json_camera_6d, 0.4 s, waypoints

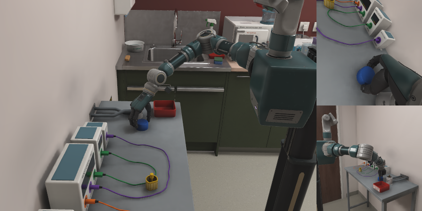R -77 78 1287, -1 90 44, -75 29 -59, 60, tips 15 9 125, 24 84 125, 6 84 126, -10 42 56, -22 41 51. Base. Camera 685, 2 -89 -45
{"arm": {"position": [-0.077, 0.078, 1.287], "rotation": [0.661, 0.335, -0.671, -0.750, 0.288, -0.595], "gripper": 0.060, "thumb": [0.015, 0.009, 0.125], "index": [0.024, 0.084, 0.125], "middle": [0.006, 0.084, 0.126], "ring": [-0.010, 0.042, 0.056], "little": [-0.022, 0.041, 0.051]}, "base": [0.000, 0.000, 0.000]}

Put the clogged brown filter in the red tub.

{"arm": {"position": [-0.076, 0.041, 1.268], "rotation": [0.374, 0.321, -0.870, -0.927, 0.158, -0.340], "gripper": 0.073, "thumb": [0.015, 0.002, 0.125], "index": [0.023, 0.090, 0.126], "middle": [0.006, 0.090, 0.126], "ring": [-0.010, 0.040, 0.063], "little": [-0.021, 0.039, 0.058]}, "base": [0.000, 0.000, 0.000]}
